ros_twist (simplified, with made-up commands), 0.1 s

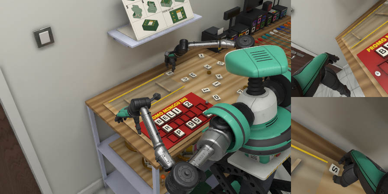R 732 -127 904, 0 1 -100, 99 -14 0, 25, tips 15 19 124, 15 75 125, 6 43 74, -10 41 66, -21 39 59. L 420 414 981, -1 1 -100, -100 0 1, 96, tips 15 12 123, 21 -106 124, 4 -106 125, -13 -107 122, -28 -104 102. Base. Camera -390 949 1898, 62 -48 -62, -64 -77 -5

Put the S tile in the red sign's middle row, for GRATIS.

right_twist: {linear: {x: 0.017, y: -0.015, z: -0.034}, angular: {x: -0.01, y: -0.01, z: -0.04}}
right_gripper: {position: 0.025}
right_thumb: {thumb_x: 0.000, thumb_y: 0.000, thumb_z: 0.000}
right_index: {index_x: 0.000, index_y: 0.000, index_z: 0.000}
right_middle: {middle_x: 0.000, middle_y: 0.000, middle_z: 0.000}
right_ring: {ring_x: 0.000, ring_y: 0.000, ring_z: 0.000}
right_little: {little_x: 0.000, little_y: 0.000, little_z: 0.000}
left_twist: {linear: {x: 0.000, y: 0.000, z: 0.000}, angular: {x: 0.00, y: 0.00, z: 0.00}}
left_gripper: {position: 0.096}
left_thumb: {thumb_x: 0.000, thumb_y: 0.000, thumb_z: 0.000}
left_index: {index_x: 0.000, index_y: 0.000, index_z: 0.000}
left_middle: {middle_x: 0.000, middle_y: 0.000, middle_z: 0.000}
left_ring: {ring_x: 0.000, ring_y: 0.000, ring_z: 0.000}
left_little: {little_x: 0.000, little_y: 0.000, little_z: 0.000}
cmd_vel: {linear: {x: 0.000, y: 0.000}, angular: {z: 0.00}}
